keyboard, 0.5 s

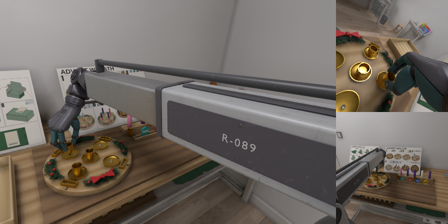R -303 413 537, -1 100 1, -38 0 -92, 23, tips 15 28 122, 24 65 123, 7 67 123, -8 29 64, -17 31 57. Base. Camera 493, 4 43 90, 100 -10 0

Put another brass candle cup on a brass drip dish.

> f9 x15 thumb 1 4 -1 index -1 -1 0 middle 0 -2 0
